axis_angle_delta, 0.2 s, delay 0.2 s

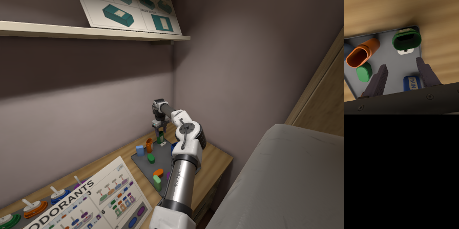R 754 -430 125, 0 0 -100, 8 -100 0, 56. Base. Head -42 31. Camera 237 -61 651, 64 -58 -51, -67 -74 0

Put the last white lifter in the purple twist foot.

position: -0.1 -1.1 -0.1; rotation: -0.72 -0.06 -0.69 0.4
base: 0.0 0.0 0.0
